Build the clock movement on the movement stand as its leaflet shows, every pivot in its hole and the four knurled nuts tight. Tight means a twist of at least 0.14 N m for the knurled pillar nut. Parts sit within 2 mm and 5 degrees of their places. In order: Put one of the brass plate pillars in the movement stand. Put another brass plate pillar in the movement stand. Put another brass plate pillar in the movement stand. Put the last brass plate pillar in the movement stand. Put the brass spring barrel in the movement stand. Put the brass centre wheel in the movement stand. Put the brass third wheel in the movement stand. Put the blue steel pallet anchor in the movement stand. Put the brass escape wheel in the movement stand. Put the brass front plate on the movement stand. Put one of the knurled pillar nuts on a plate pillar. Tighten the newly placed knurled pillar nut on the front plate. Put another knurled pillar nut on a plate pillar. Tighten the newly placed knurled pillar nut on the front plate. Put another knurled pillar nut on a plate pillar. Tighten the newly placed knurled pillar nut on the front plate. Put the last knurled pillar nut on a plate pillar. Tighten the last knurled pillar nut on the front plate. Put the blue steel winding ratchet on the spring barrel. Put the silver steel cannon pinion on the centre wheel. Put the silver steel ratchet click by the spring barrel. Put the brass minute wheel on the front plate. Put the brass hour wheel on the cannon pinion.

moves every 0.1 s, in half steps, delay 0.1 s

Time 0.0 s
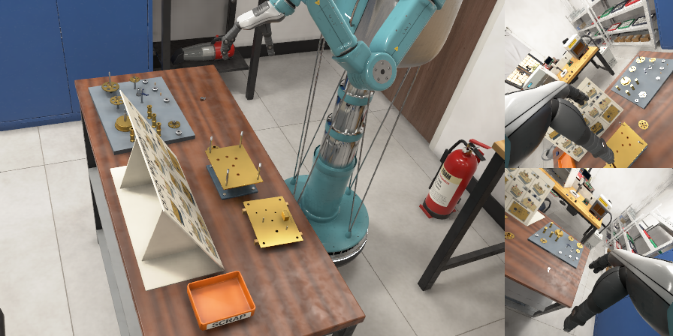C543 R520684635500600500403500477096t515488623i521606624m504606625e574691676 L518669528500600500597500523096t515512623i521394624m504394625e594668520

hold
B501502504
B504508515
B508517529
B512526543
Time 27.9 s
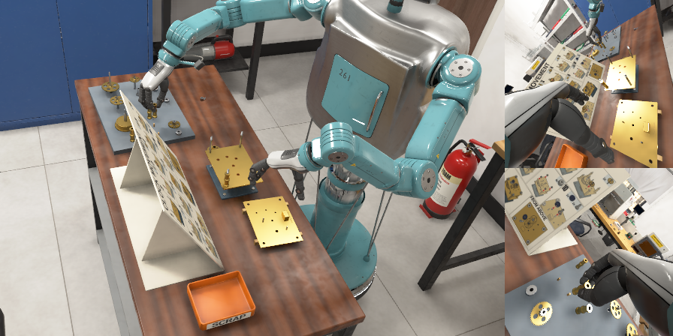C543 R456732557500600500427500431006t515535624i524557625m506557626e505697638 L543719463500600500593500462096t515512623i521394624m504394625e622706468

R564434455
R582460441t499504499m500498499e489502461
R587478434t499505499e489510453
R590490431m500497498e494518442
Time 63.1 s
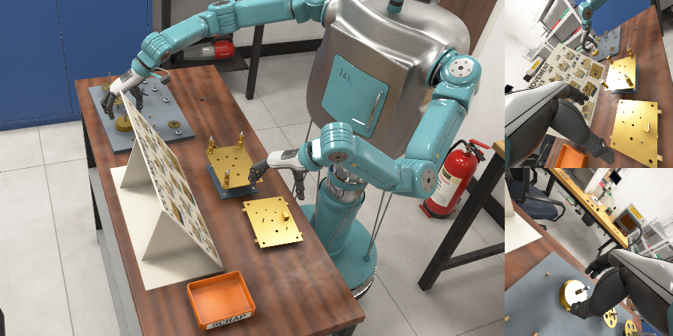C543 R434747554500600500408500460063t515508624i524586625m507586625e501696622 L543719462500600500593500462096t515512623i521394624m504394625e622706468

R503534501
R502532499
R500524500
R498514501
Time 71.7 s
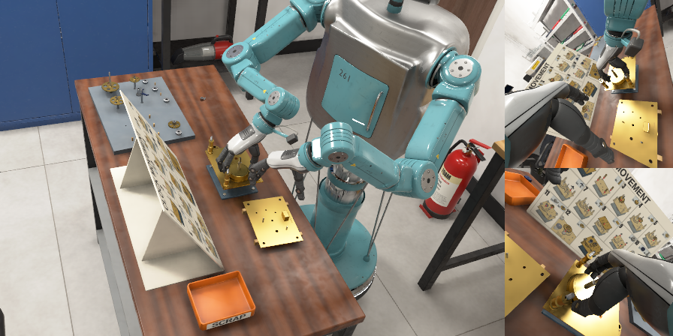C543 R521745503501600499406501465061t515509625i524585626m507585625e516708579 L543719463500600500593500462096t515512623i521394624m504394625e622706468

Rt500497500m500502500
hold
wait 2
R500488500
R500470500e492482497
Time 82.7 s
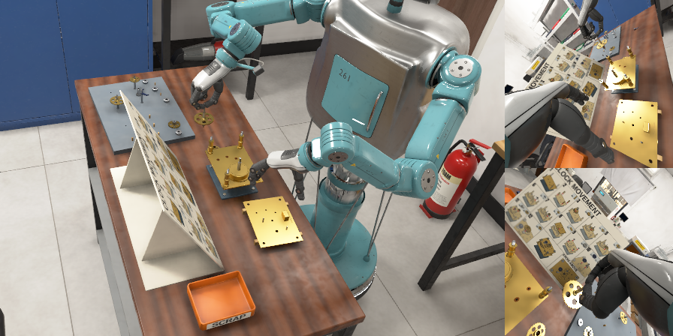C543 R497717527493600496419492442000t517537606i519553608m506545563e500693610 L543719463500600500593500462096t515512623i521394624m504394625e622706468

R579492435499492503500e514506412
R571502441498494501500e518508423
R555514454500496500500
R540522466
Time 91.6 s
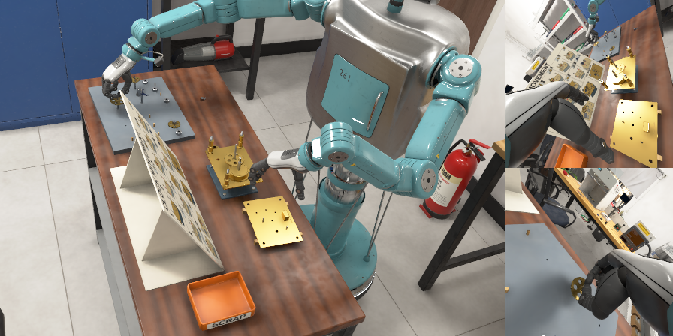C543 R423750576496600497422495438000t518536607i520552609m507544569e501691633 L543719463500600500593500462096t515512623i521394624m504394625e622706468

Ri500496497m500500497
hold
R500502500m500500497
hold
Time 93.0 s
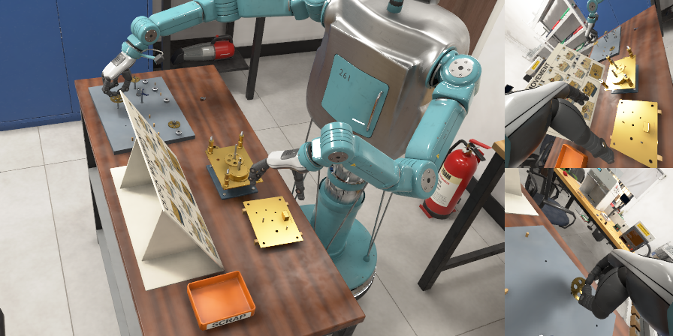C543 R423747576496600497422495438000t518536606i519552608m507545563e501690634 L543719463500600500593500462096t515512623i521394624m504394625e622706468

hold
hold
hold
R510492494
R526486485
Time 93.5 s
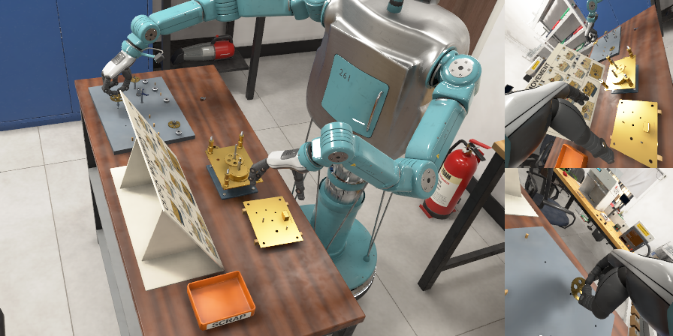C543 R423747575496600497422495438000t518536606i519552608m507545563e501690634 L543719463500600500593500462096t515512623i521394624m504394625e622706468

R554482469499500498500
R577482456
R588482447
R592480445
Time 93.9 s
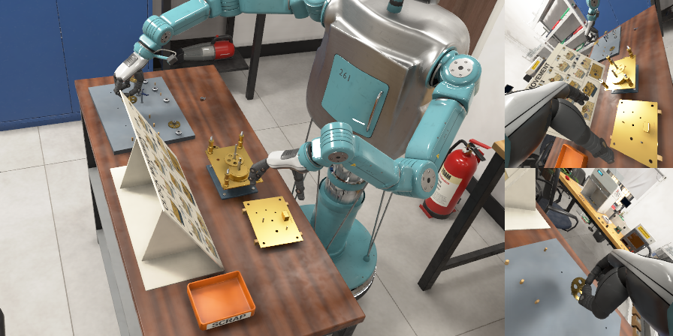C543 R438743567496600497422495438000t518536606i519552608m507545563e503688641 L543719463500600500593500462096t515512623i521394624m504394625e622706468

R592480445
R592480445499500498500
R593480442
R593480442e493502483
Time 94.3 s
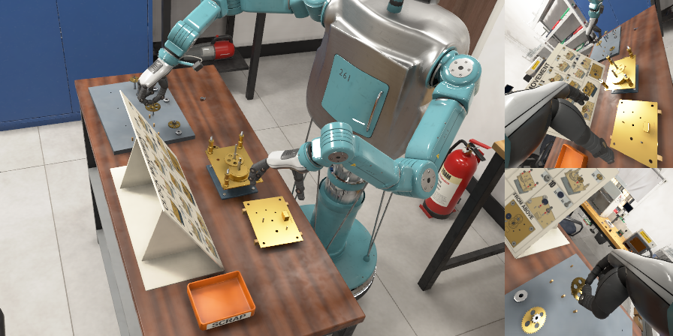C543 R460738554496600497422495438000t518536606i519552608m507545563e503689641 L543719463500600500593500462096t515512623i521394624m504394625e622706468

R594480444499500498500
R592480445
R591480443499500498500
R591480443499500498500
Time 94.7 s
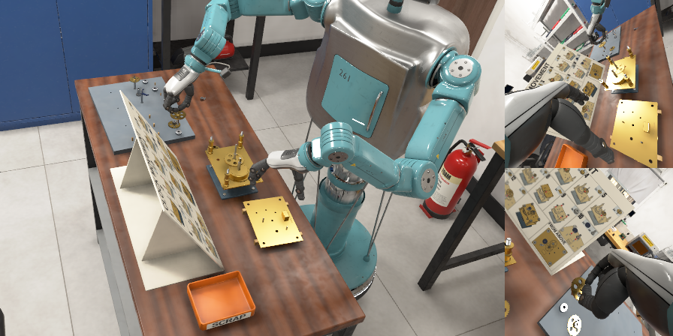C543 R478734544496600496422495438000t518536606i519552608m507545563e502691634 L543719463500600500593500462096t515512623i521394624m504394625e622706468

R594480444
R594482444
R592480445e494516422
R592482445499500498500e498512416
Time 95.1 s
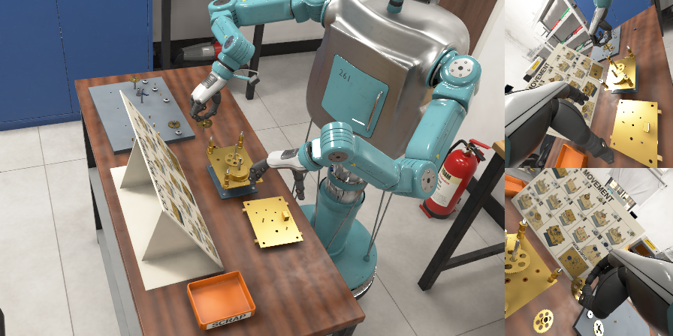C543 R498730532497600496422495438000t518536606i519552608m507545563e500696620 L543719463500600500593500462096t515512623i521394624m504394625e622706468

R586486447
R580492452
R562502462
R545512473
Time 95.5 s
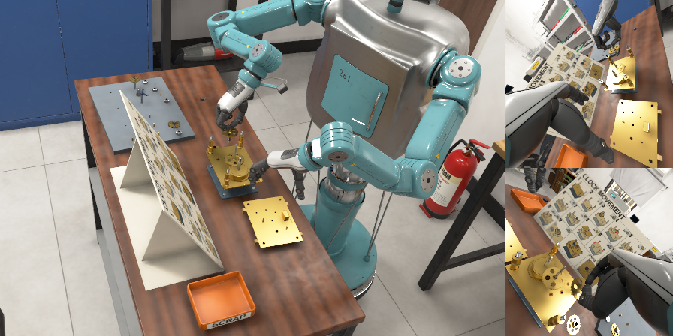C543 R514728522497600495421495438000t518536606i519552608m507545563e502699603 L543719462500600500593500462096t515512623i521394624m504394625e622706468

R526528485
R510540494
R503538497
R500528496
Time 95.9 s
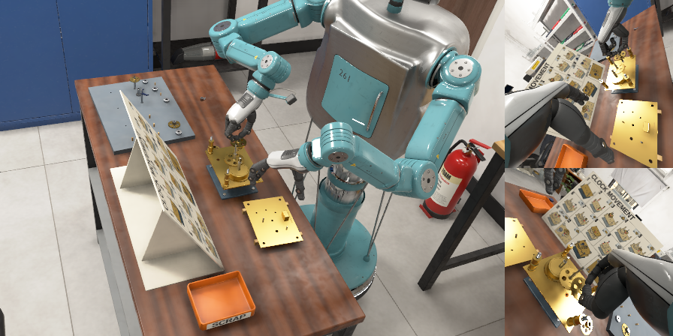C543 R518735520498600496421495438000t518536606i519552608m507545563e505703601 L543719463500600500593500462096t515512623i521394624m504394625e622706468

R499514498
R500506500
hold
R500500500
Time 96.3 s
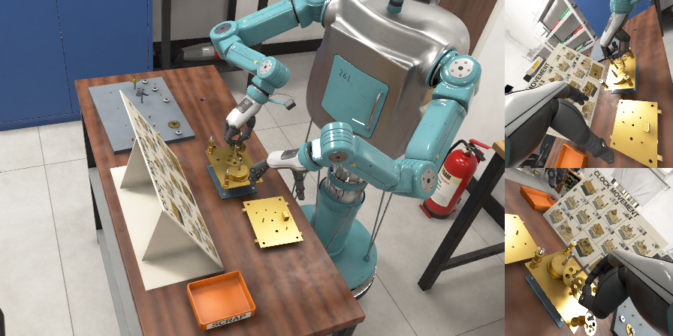C543 R518737520498600495421495438000t518536606i519552608m507545563e505704602 L543719463500600500593500462096t515512623i521394624m504394625e622706468

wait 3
R497498499
hold
R500498500
hold
hold
R499502498
R499504498
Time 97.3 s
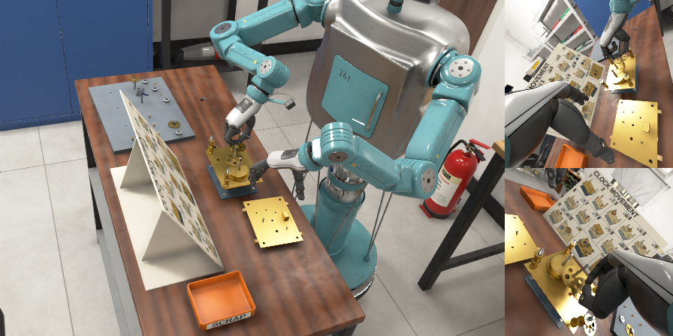C543 R517737519498600495421495438000t518536606i519552608m507545563e505704601 L543719463500600500593500462096t515512623i521394624m504394625e622706468

R501504497
hold
R500500500
hold
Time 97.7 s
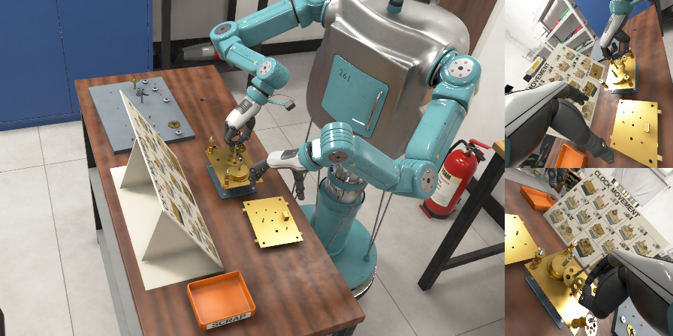C543 R517738519498600495421495438000t518536606i519552608m507545563e505704601 L543719463500600500593500462096t515512623i521394624m504394625e622706468

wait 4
R500504500
R500510500
R500512500
R500512500499500503500
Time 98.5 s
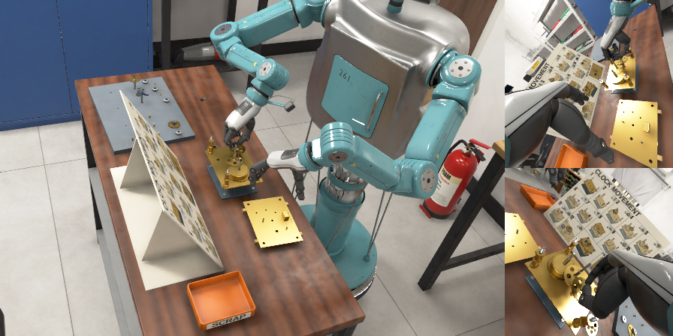C543 R517739519497600495421495438000t518536606i519552608m507545563e505705602 L543719463500600500593500462096t515512623i521394624m504394625e622706468

hold
hold
hold
Rt500503498i500498499
Rt500501500i500499500
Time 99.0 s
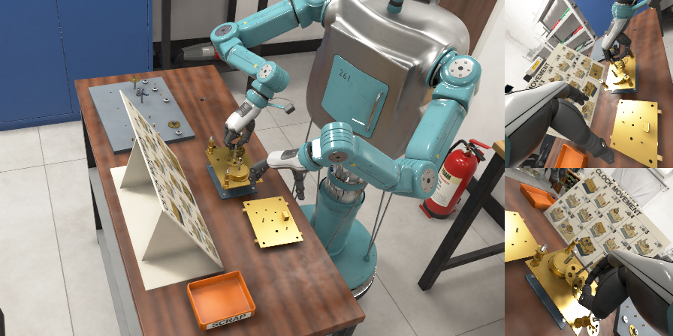C543 R517740519497600495422494438000t518536606i519552608m507545563e506706602 L543719463500600500593500462096t515512623i521394624m504394625e622706468

Rt500499500i500501500
Rt500498500i500502500
Rt500497500i500503500
Rt500496500i500503500
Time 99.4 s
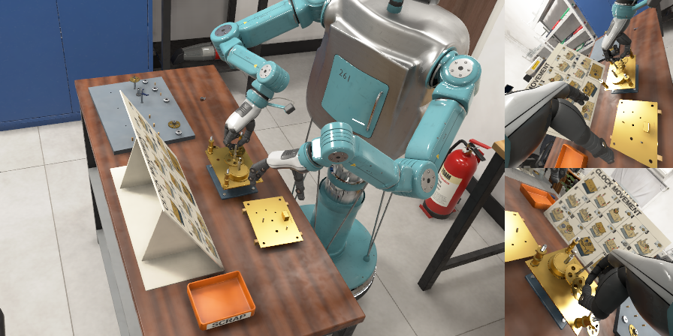C543 R517740519497600495422494438000t518535606i519554609m507545563e506706602 L543719463500600500593500462096t515512623i521394624m504394625e622706468

Rt500494500i499509499m500499504
Rt500497500m500498507
Rt500499500m500498507
Rt500501500m500500506
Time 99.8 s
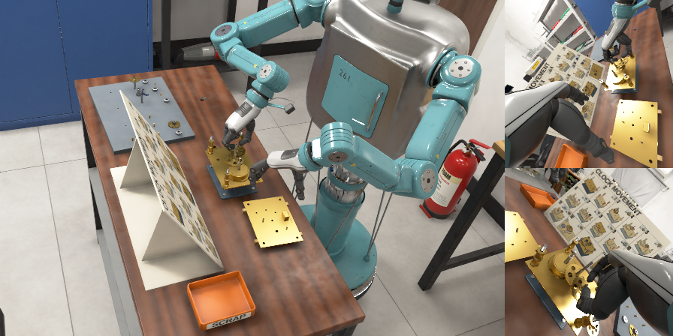C543 R517740519497600495422494438007t517530606i518562608m507543568e506706602 L543719463500600500593500462096t515512623i521394624m504394625e622706468

Rm500501504
Rm500501503
hold
hold
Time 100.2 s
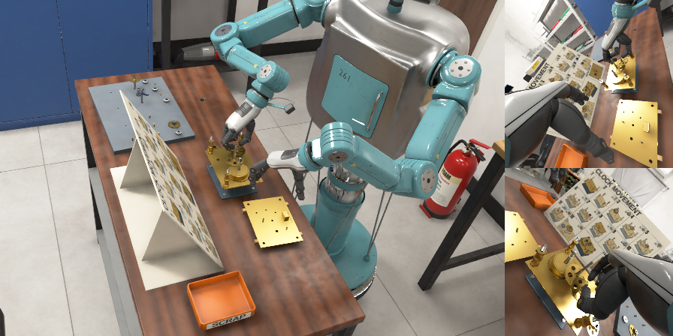C543 R517740519497600495422494438007t518531606i518563608m507544574e506706602 L543719463500600500593500462096t515512623i521394624m504394625e622706468

R499486503e493486499
R492470507
R469460526500498500500
R446462548
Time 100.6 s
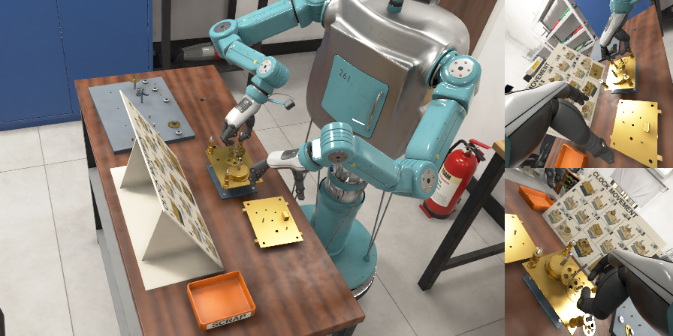C543 R515735521496600495422494438007t518531606i518563608m507544574e503702604 L543719462500600500593500462096t515512623i521394624m504394625e622706468

R429478564501498502500
R420496569503498501500
R419508570502496499500
R419512570e504464600
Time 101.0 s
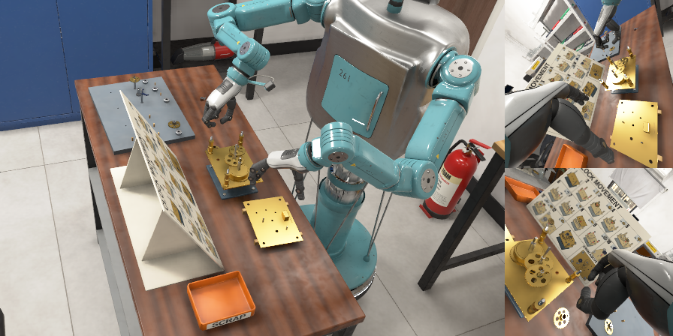C543 R497733537496600496423495436007t518531606i518563608m507544574e501696624 L543719462500600500593500462096t515512623i521394624m504394625e622706468

R419512572500498500500e509460591
R421512571500498500500
R420514569500498500500
R419512570500498500500
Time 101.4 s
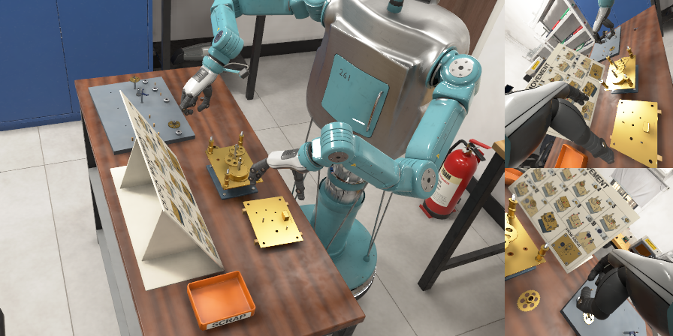C543 R479736552497600496424495435007t518531606i518563608m507544574e503688642 L543719462500600500593500462096t515512623i521394624m504394625e622706468

R419512572500498500500
R421512571500498500500
R420512569501498502500
R419512570501496502500
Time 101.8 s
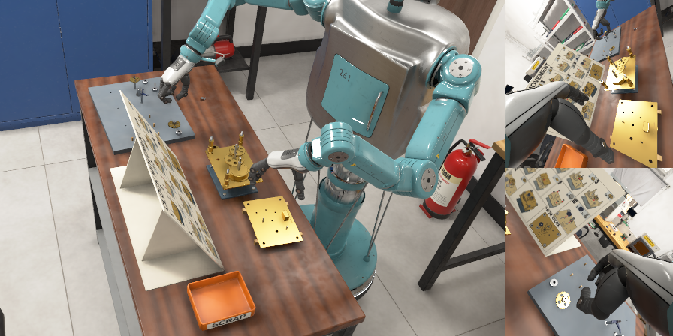C543 R464738565496600496425495434007t518531606i518563608m507544574e507682652 L543719463500600500593500462096t515512623i521394624m504394625e622706468

R419512570
R420512569500498500500
R424514568
R431516563500498500500
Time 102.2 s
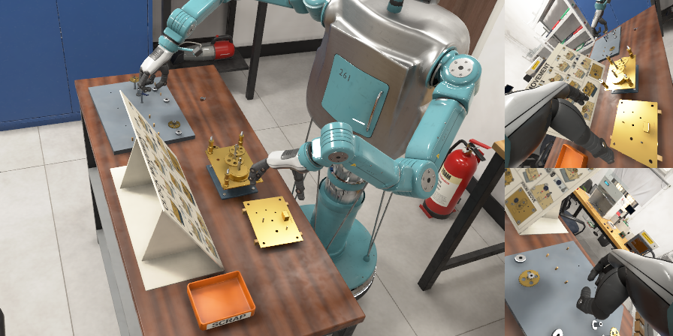C543 R445741581497600496427495432007t518531606i518563608m507544574e509680655 L543719463500600500593500462096t515512623i521394624m504394625e622706468

R449518545
R471520525501498502500
R489514511
hold
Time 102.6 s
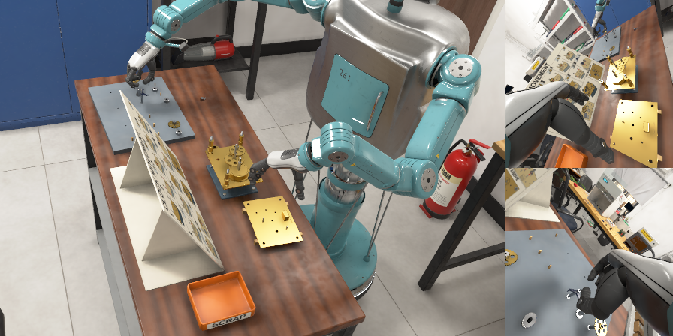C543 R440744586496600496428495431007t518531606i518563608m507544574e508681655 L543719462500600500593500462096t515512623i521394624m504394625e622706468

R498500501
hold
hold
R502510499
R504522498
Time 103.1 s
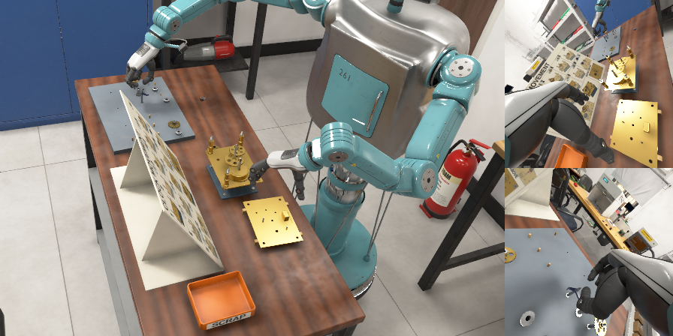C543 R440745586496600496428494431007t518531606i518563608m507544574e508682654 L543719463500600500593500462096t515512623i521394624m504394625e622706468

R502530499
R499528498
R499516498
hold
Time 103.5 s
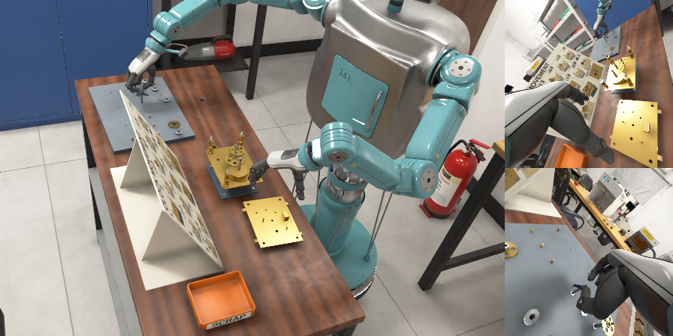C543 R440750586496600496428495431007t518531606i518563608m507544574e508684653 L543719463500600500593500462096t515512623i521394624m504394625e622706468

R500500500
Rt500505500i500495500
hold
Ri500495500
Ri501495500
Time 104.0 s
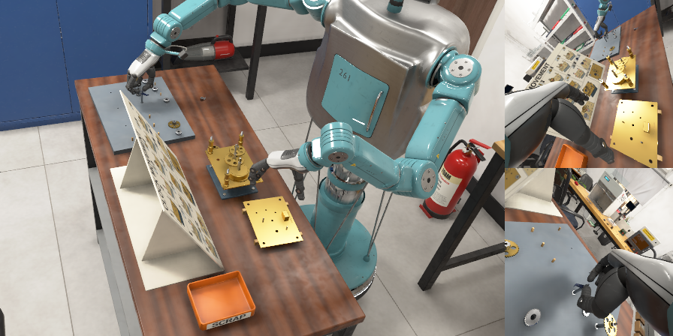C543 R440750586496600496428495431001t518535606i518559608m507544574e508684653 L543719463500600500593500462096t515512623i521394624m504394625e622706468

Rt500501500i501495500
Rt500501500i501495500
Rt500502500i500496500
Rt500503500i500497500
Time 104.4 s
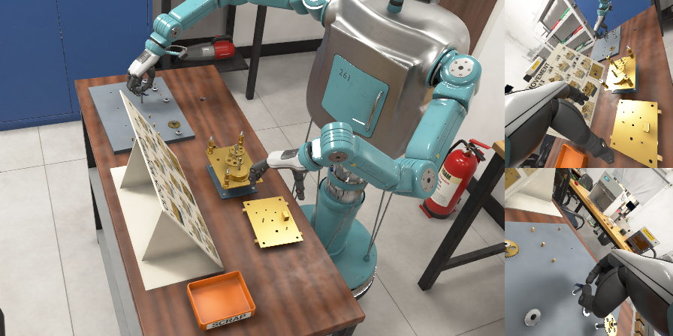C543 R440750586496600496428495431000t518537607i519553608m507544574e508684653 L543719463500600500593500462096t515512623i521394624m504394625e622706468

Rt500500499i500499499
Rt501502498i501497498m500500498
Rt501503497i501496497m500500497
Rt501504498i501495498m500500497
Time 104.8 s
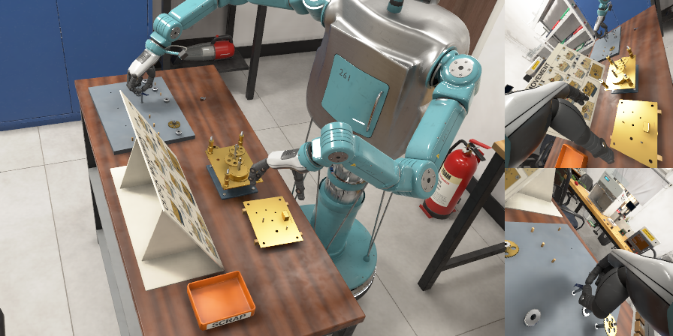C543 R440750586496600496428495431000t518537606i519553608m507544573e508684653 L543719463500600500593500462096t515512623i521394624m504394625e622706468

Rm500500497
R500496500m500500497
R500490500m500500497
R500486500m500500497
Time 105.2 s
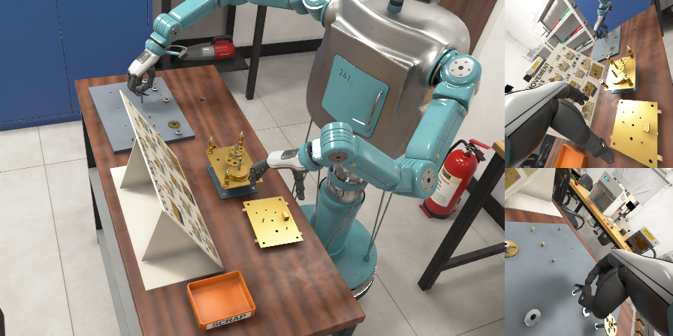C543 R440750586496600496428495431000t518536607i520552608m507544569e508683653 L543719463500600500593500462096t515512623i521394624m504394625e622706468

R501484502
R501488502m500500497
R500494500
hold
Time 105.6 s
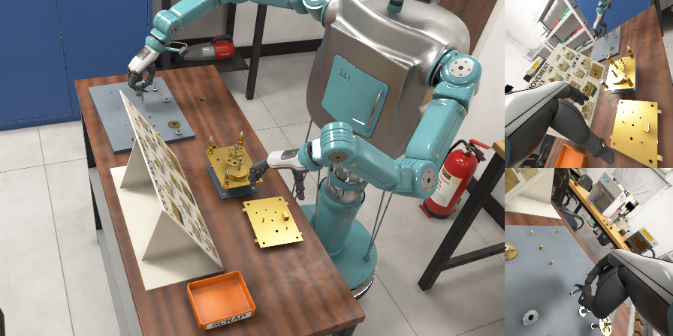C543 R440747586496600496428495431000t518536607i520552608m507544565e508682654 L543719463500600500593500462096t515512623i521394624m504394625e622706468

Ri500496497m500501498
hold
R505496496
R514488486
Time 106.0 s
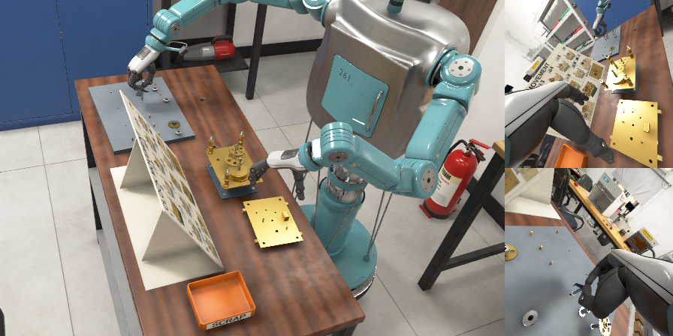C543 R440747586496600496428495431000t518536606i519552608m507545563e508682654 L543719463500600500593500462096t515512623i521394624m504394625e622706468

R529478466t500503499i501497498
R549470445t500502499i501498498m500500502
R564466430m500499503e493490492
R570466424m500499504e490496487
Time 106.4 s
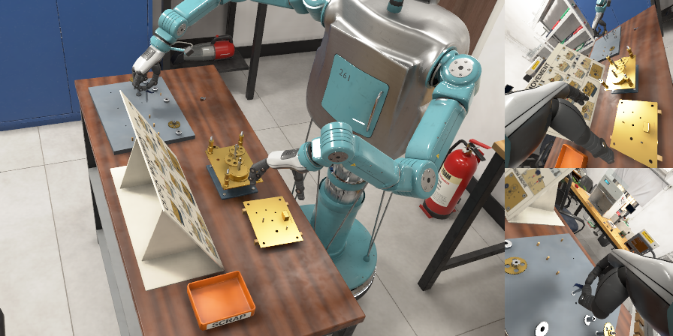C543 R448742577496600496428495431000t518536606i519552608m507545564e508681654 L543719463500600500593500462096t515512623i521394624m504394625e622706468

R570466422500498500500t500503498i500497498
R571466421m500500501
R571466421t500504498i500496498m500500499
R571466421m500501498
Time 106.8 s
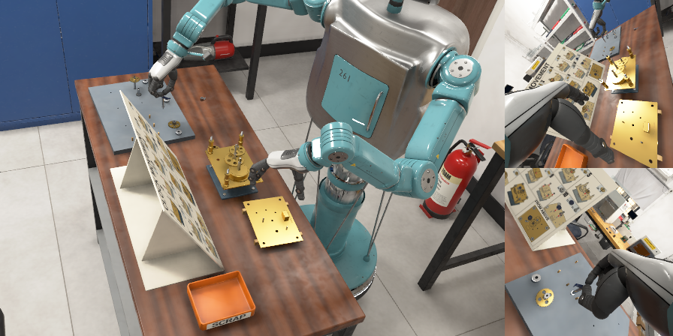C543 R465734559496600496428494431000t518536606i519552608m507544567e505683648 L543719463500600500593500462096t515512623i521394624m504394625e622706468

R571466421500498500500t500505498m500500497
R570466422m500501498
R570466422m500500498
R571466421
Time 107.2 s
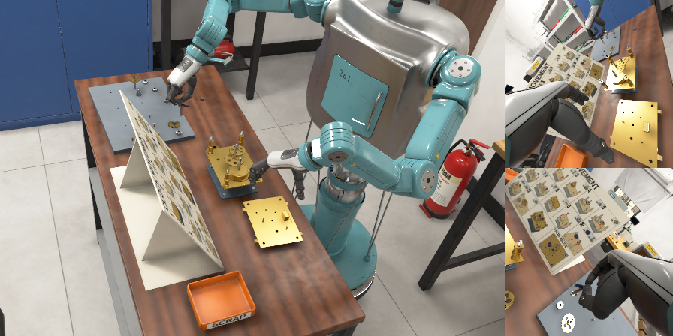C543 R480727542495600496429494430000t517536606i519552608m507545564e501688635 L543719463500600500593500462096t515512623i521394624m504394625e622706468

R571468421498498501500e484510414
R571470421e488504408
R568476424
R563488431
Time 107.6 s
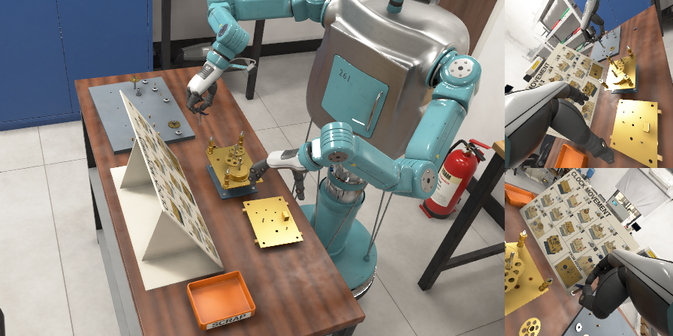C543 R495720526495600495429493430000t517536606i519552608m507544563e498690616 L543719463500600500593500462096t515512623i521394624m504394625e622706468

R551504445
R537518459
R525530472
R515540485
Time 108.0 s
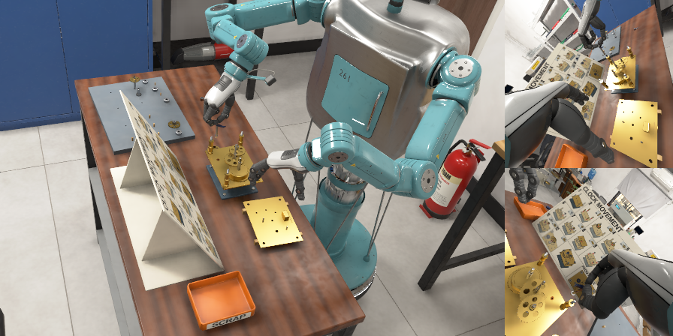C543 R503722517495600495429493430000t517536606i519552608m507544563e500693604 L543719462500600500593500462096t515512623i521394624m504394625e622706468

R506546493
R501548497
R500548500
R500540500e505512507
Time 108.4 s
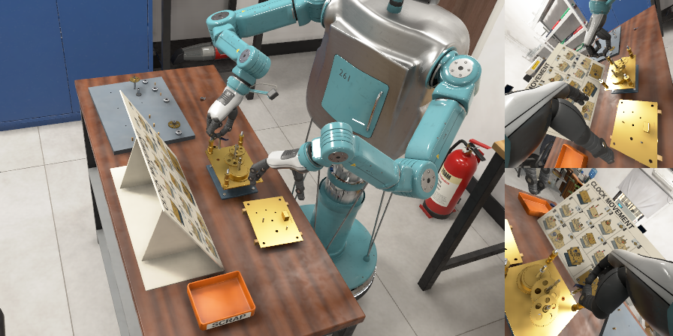C543 R505732516495600495429493430000t517536606i519552608m507544563e502698605 L543719463500600500593500462096t515512623i521394624m504394625e622706468

R500528500e502504506
hold
hold
hold
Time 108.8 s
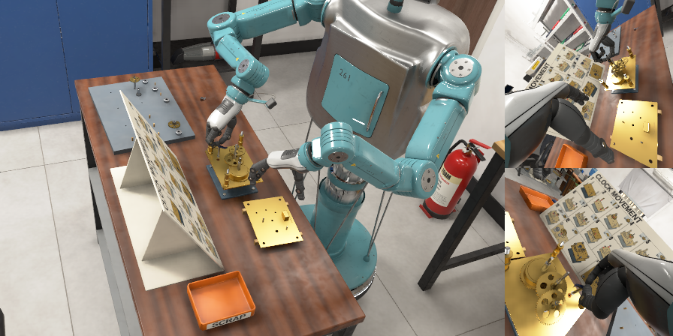C543 R505737516495600495429493430000t517536606i519552608m507544563e502699605 L543719463500600500593500462096t515512623i521394624m504394625e622706468

R500502500500502500500
R499504503500506500500
R499506503500508500500
R500504500500508500500
R500502500
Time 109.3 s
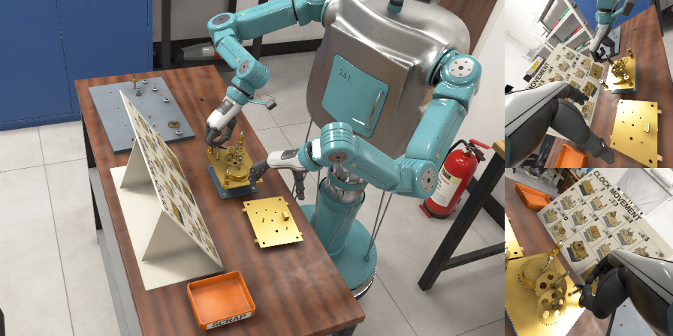C543 R505738516495600495426493433000t517536606i519552608m507544563e503700604 L543719463500600500593500462096t515512623i521394624m504394625e622706468

hold
hold
R500500500
hold
R500506500
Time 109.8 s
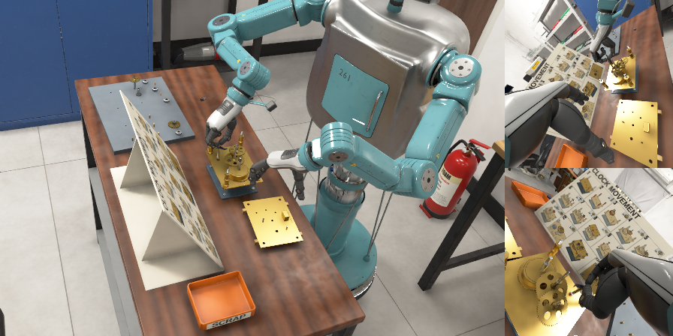C543 R505738516495600496425493434000t517536606i519552608m507544563e503700604 L543719463500600500593500462096t515512623i521394624m504394625e622706468

R500510500501500502500
R502512499502500504500
R504512498502500506500
hold
